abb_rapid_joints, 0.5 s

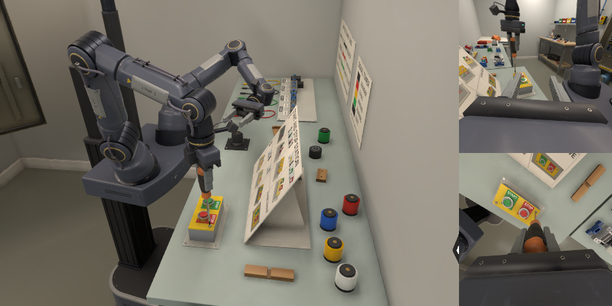R joints -12 11 -23 95 -16 72 125, 420 -330 217, -1 0 -100, 76 -65 -1, 32. L joints 47 54 64 108 23 54 73, 386 12 230, -25 -97 -8, -97 25 0, 56. Torso joints 520. Base. Camera 757 -1015 769, -31 80 -52, 94 33 -4
T_ROB_R: MoveAbsJ [-11.9,11.3,-22.5,94.7,-16.3,72.4,124.8], vmax, fine, tool0;
T_ROB_R: g_MoveTo 31.9;
T_ROB_L: MoveAbsJ [46.8,54.2,64.0,108.4,22.8,54.2,72.5], vmax, fine, tool0;
T_ROB_L: g_MoveTo 56.1;
Set_torso [520.1];
Set_base [0.0,0.0,0.0];

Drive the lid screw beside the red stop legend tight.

T_ROB_R: MoveAbsJ [-6.5,10.9,-15.8,94.7,-17.9,72.5,65.3], vmax, fine, tool0;
T_ROB_R: g_MoveTo 0.0;
